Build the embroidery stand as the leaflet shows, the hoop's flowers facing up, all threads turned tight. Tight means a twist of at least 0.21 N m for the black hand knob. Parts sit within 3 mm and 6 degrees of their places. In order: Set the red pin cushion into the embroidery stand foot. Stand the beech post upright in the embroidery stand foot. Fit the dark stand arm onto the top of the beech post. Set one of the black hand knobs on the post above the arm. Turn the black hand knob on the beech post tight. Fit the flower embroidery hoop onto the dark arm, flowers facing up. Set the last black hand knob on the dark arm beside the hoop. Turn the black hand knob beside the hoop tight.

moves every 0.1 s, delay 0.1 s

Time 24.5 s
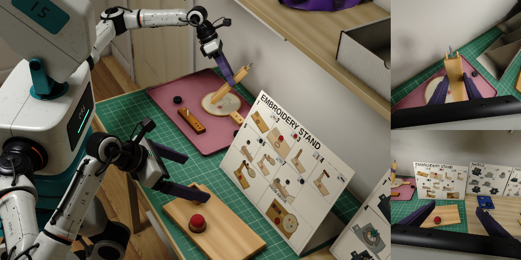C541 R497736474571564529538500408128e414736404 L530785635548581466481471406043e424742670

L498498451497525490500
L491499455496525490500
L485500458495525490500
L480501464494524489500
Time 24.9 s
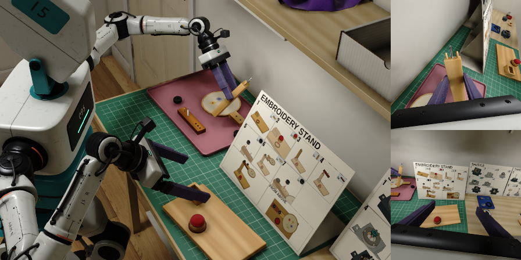C541 R497736474571564529538500408128e414736404 L527785615542571444443473422043e425745670

L476502467493523488500
L475502470492522486500
L474502473491522485500
L475503475490520484500
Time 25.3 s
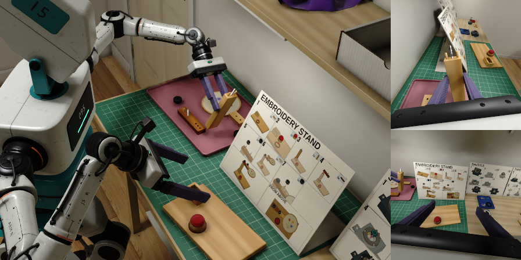C541 R497736474571564529538500408128e414736404 L516786601533555424416480449043e421744671

L478503476489518484500
L481503480490515485500e499504500
L485504485491511486500
L491507491493507490500
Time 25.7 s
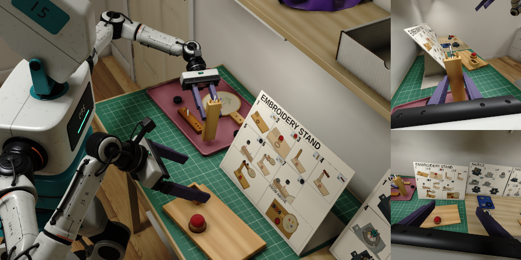C541 R497736474571564529538500408128e414736404 L508788592525536410404496471043e420745671

L495510495495505494500
L498506498
hold
L499500500
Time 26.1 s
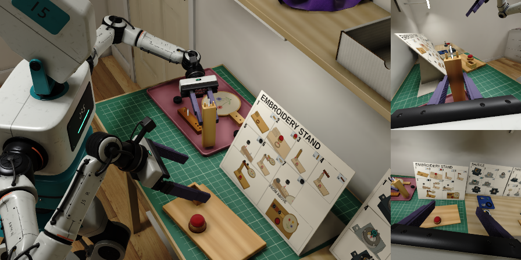C541 R497736474571564529538500408128e414736404 L506790591523531408403499476043e421749670

hold
L500500500500500499500
L500502500
L500503500500501500500
L500504500
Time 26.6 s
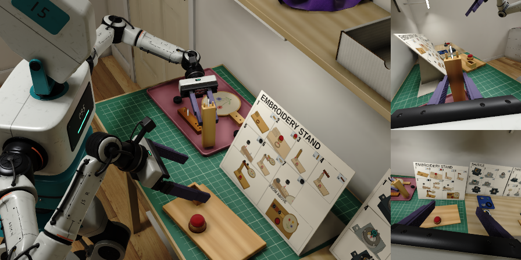C541 R497736474571564529538500408128e414736404 L506791591523531408403500476043e421749670

L500504500
L500504500
L500503500
L500503500
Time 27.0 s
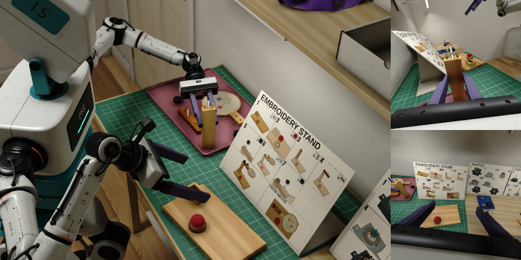C541 R497736474571564529538500408128e414736404 L506793591522531407403500477043e421750670

L500503500
L500502500
hold
L500502500
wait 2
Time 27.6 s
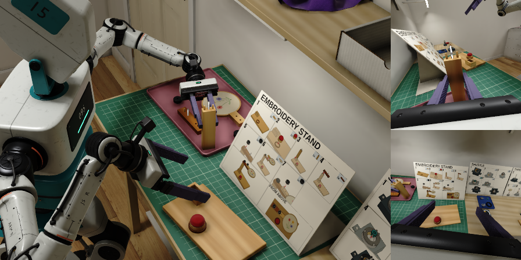C541 R497736474571564529538500408128e414736404 L506794591522531407403500477043e421751670

L500500500
hold
hold
hold
L500500500500500500514
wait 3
L500500500502500500500
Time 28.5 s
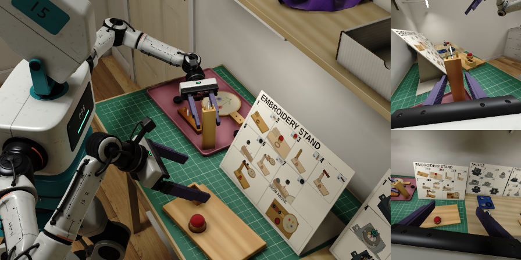C541 R497736474571564529538500408128e414736404 L506794591522531407403500477057e421751670

L500499500506500501500
L500498499510500502500
L500495498514500504500
L500494498517500504500
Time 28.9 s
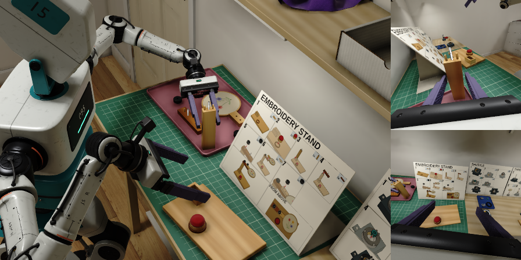C541 R497736474571564529538500408128e414736404 L506793590521544413403500477057e422747670

L500494499518500504500
L500495499518500504500
L500495499518500504500
L500495500518499505500
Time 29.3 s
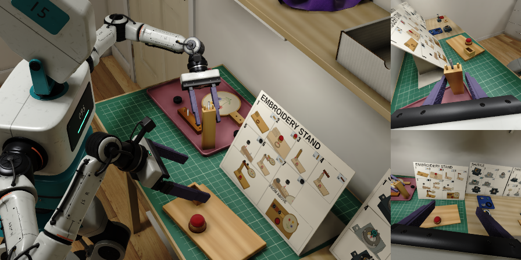C541 R497736474571564529538500408128e414736404 L506790590517568428403501477057e426747669

L501495500518499505500
L501496500518500504500
L500497500518500504500
L500497501518500504500
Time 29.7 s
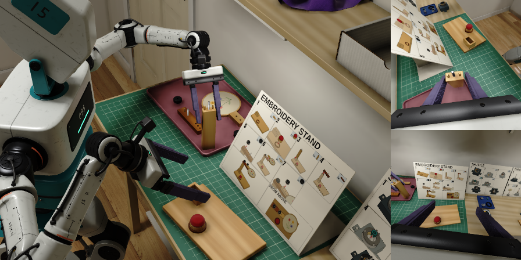C541 R497736474571564529538500408128e414736404 L506788590513586450403500476057e438751664

L500497501518500504500
L500496501517500504500
L500497501513500503500
L500498501509500502500
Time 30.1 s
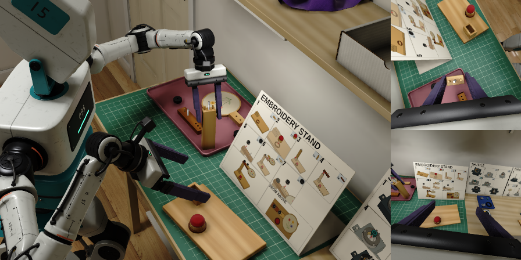C541 R497736474571564529538500408128e414736404 L507787590507596472403501476057e450751656

hold
hold
hold
L499500500500500500460
L500500499500500500460
